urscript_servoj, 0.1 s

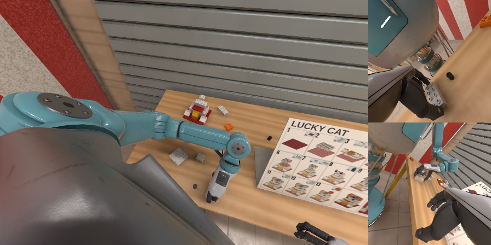R joints 3 57 -14 118 91 -63 -59, 343 -230 80, 3 17 -98, 17 97 17, 60, tips 15 10 125, 21 84 126, 4 85 125. L joints 45 21 -67 100 80 -97 -90, 279 56 24, -1 0 -100, 94 34 -1, 39, tips 15 -9 125, 15 -83 126, 6 -44 71. Torso joints 299. Base. Head 45 52. Camera 125 53 587, 43 43 -79, 71 -71 0
servoj([0.0575, 0.9910, -0.2364, 2.0642, 1.5916, -1.0909, -1.0274]) # right
rq_move(97) # right
set_thumb([0.015, 0.010, 0.125]) # right
set_index([0.021, 0.084, 0.126]) # right
set_middle([0.004, 0.085, 0.125]) # right
servoj([0.7860, 0.3715, -1.1775, 1.7452, 1.3965, -1.6881, -1.5621]) # left
rq_move(150) # left
set_thumb([0.015, -0.009, 0.125]) # left
set_index([0.015, -0.083, 0.126]) # left
set_middle([0.006, -0.044, 0.071]) # left
set_torso([0.299])
set_base([0.000, 0.000, 0.0000])
set_head([0.7856, 0.9085])

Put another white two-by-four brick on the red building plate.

servoj([0.0582, 0.9907, -0.2370, 2.0644, 1.5907, -1.0910, -1.0264]) # right
set_thumb([0.015, 0.009, 0.125]) # right
servoj([0.8104, 0.3923, -1.1472, 1.7962, 1.4375, -1.7213, -1.5196]) # left
rq_move(190) # left
set_thumb([0.015, -0.018, 0.123]) # left
set_index([0.015, -0.074, 0.125]) # left
set_middle([0.006, -0.044, 0.069]) # left
